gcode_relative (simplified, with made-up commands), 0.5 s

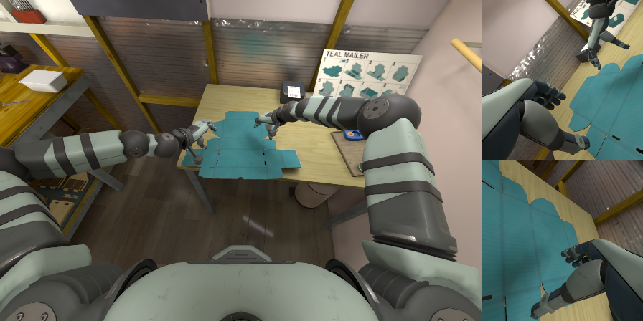R 642 -98 937, 0 2 -100, 76 65 1, 80, tips 13 -7 104, 18 86 105, 4 85 106, -10 86 102. L 539 120 1017, 32 -22 -92, -83 41 -38, 63, tips 12 -2 104, 17 -77 106, 3 -78 105, -10 -78 102. Base. Head 0 58. Camera 124 1 1524, 53 0 -85, 0 -100 0

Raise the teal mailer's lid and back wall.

T1 G91 G1 X-35.9 Y-44.0 Z5.3 A-0.2 B0.1 C-5.2 S79.6
T2 G91 G1 X27.9 Y9.2 Z0.2 A1.1 B0.8 C1.4 S63.4
